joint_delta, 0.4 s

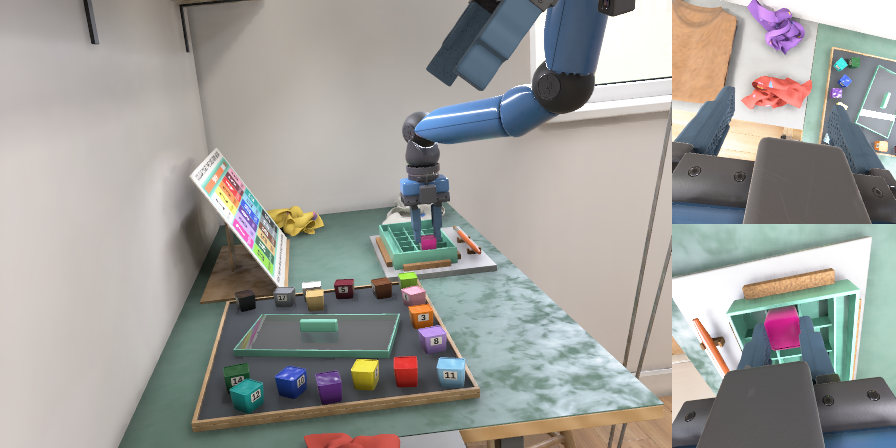R joints 63 5 77 0 -82 -141, 251 -553 77, 0 -1 -100, 98 -21 0, 31. L joints -11 3 139 0 -103 0, 495 131 438, 63 -13 -77, -20 -98 0, 94. Torso joints 845. Camera 750 650 457, -24 -94 -25, -96 27 -10

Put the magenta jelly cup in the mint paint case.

R499510446500545502490
